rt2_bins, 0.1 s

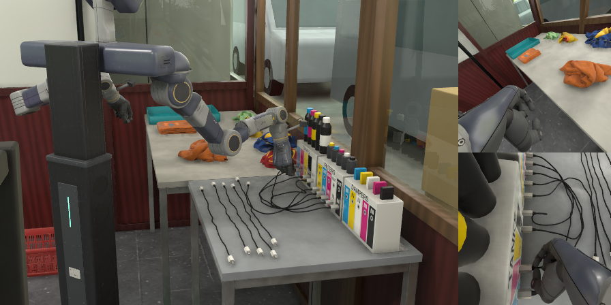R 608 -419 43, 58 -15 -80, -81 -22 -54, 0, tips 12 39 106, 19 54 107, 6 44 67, -10 41 60, -21 40 53. L 452 266 195, 11 -23 -97, -91 -42 0, 7, tips 18 -31 106, 18 -63 108, 7 -44 74, -10 -40 66, -21 -40 59. Base. Camera -1258 -1146 692, 84 46 -28, 48 -88 0

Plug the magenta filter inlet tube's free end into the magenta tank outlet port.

0 128 128 128 128 128 128 234 129 126 128 128 130 128 128 128 128 128 128 129 128 128 128 128 128 128 128 128 128 237 128 128 128 128 128 128 128 128 128 128 128 128 128 128 128 128 128 128
